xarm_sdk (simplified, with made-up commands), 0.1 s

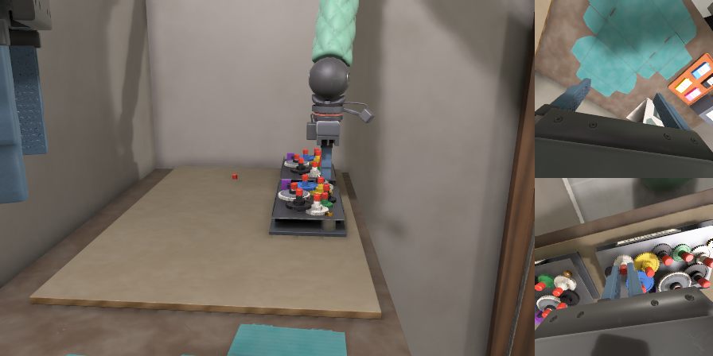R 222 -611 890, 1 0 -100, 42 91 0, 13. L 739 -12 1094, 0 0 -100, 0 100 0, 110. Base. Camera 693 297 1153, -33 -91 -26, -94 34 0
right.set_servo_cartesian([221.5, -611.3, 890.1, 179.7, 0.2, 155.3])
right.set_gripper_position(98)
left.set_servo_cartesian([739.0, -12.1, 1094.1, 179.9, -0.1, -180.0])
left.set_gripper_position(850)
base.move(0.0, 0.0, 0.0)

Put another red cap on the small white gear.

right.set_servo_cartesian([221.9, -612.0, 885.2, 179.8, 0.2, 155.3])
right.set_gripper_position(0)
left.set_servo_cartesian([739.2, -12.4, 1093.7, 179.8, -0.2, -180.0])
base.move(-0.1, 0.0, 0.0)
